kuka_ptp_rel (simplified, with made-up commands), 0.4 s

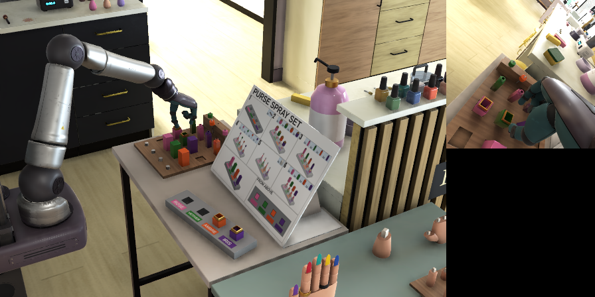R joints -42 32 -17 89 -15 28 38, 592 269 95, 0 0 -100, 100 6 0, 24, tips 15 20 124, 15 74 125, 6 43 74, -10 40 66, -22 39 60. Torso joints 557. Base. Camera -84 -1344 1033, 39 76 -51, 89 -45 1

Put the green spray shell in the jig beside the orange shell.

PTP_REL {A1 -0.77, A2 2.82, A3 -1.07, A4 1.64, A5 -0.40, A6 -4.02, A7 1.96}
